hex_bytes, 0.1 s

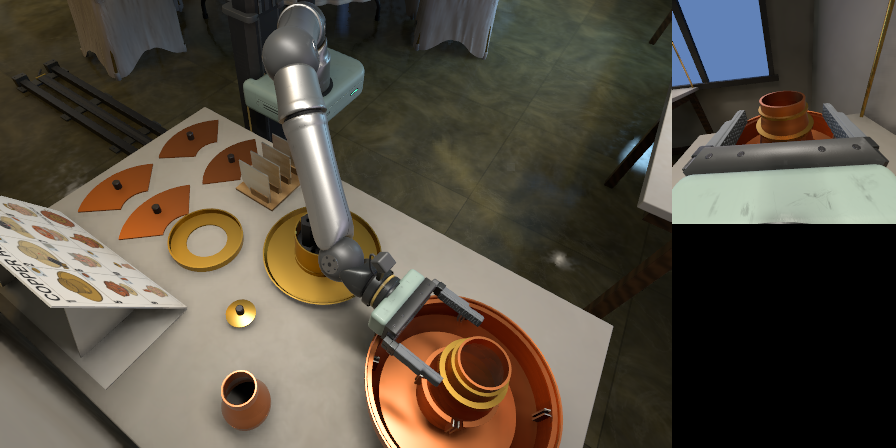R 209 563 212, 75 0 -66, -66 0 -75, 110. Base. Camera 1456, 5 79 61, 100 -6 0

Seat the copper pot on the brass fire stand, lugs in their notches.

7CF7F882C81C802800000800800800
